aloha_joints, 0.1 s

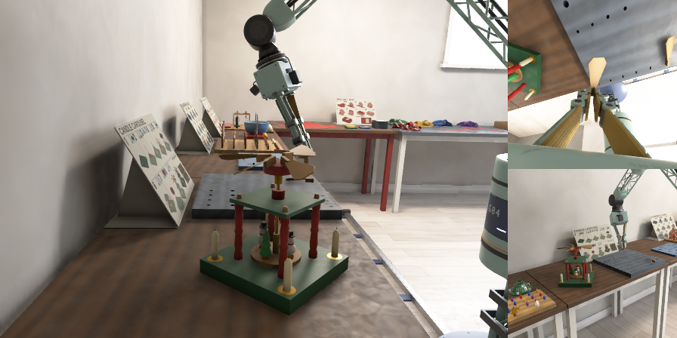R joints 5 42 92 8 69 19, 735 -13 206, -38 16 -91, -47 -88 4, 7. Torso joints 149. Camera 917 1035 381, -4 -97 -22, -100 3 3
[0.079, 0.734, 1.608, 0.136, 1.213, 0.340, 0.04, 0.149]

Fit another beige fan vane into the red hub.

[0.051, 0.720, 1.589, 0.237, 1.212, 0.467, 0.00, 0.149]
